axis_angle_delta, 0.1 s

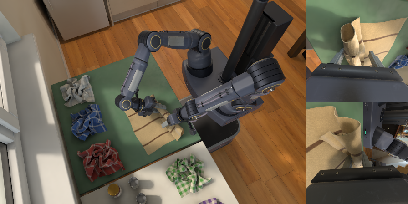R 412 38 842, -78 27 -56, -58 2 82, 26. L 406 125 830, 33 -25 -91, 94 -3 34, 76. Base. Camera 651 490 1867, -19 -44 -88, -90 44 -3

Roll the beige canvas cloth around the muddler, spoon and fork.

right position: 0.0 0.0 0.0; rotation: 0.74 0.52 0.43 0.2; gripper: 1.7
left position: 0.0 -0.1 -0.1; rotation: -0.05 0.12 -0.99 0.5; gripper: 7.9
